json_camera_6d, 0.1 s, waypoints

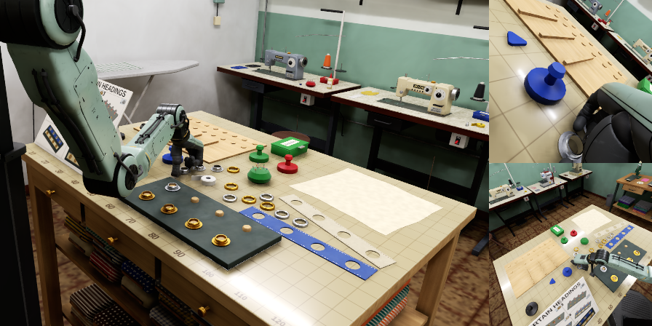R -200 33 1476, -7 92 38, 38 -33 86, 27, tips 22 24 129, 22 88 130, 8 53 89, -13 48 79. Base. Camera 595, 7 -92 -37
{"arm": {"position": [-0.200, 0.033, 1.476], "rotation": [-0.921, -0.208, 0.329, 0.383, -0.328, 0.864], "gripper": 0.027, "thumb": [0.022, 0.024, 0.129], "index": [0.022, 0.088, 0.130], "middle": [0.008, 0.053, 0.089], "ring": [-0.013, 0.048, 0.079]}, "base": [0.000, 0.000, 0.000]}

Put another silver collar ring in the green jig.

{"arm": {"position": [-0.200, 0.033, 1.476], "rotation": [-0.921, -0.207, 0.329, 0.382, -0.326, 0.865], "gripper": 0.024, "thumb": [0.022, 0.028, 0.129], "index": [0.022, 0.085, 0.131], "middle": [0.008, 0.053, 0.088], "ring": [-0.013, 0.048, 0.079]}, "base": [0.000, 0.000, 0.001]}
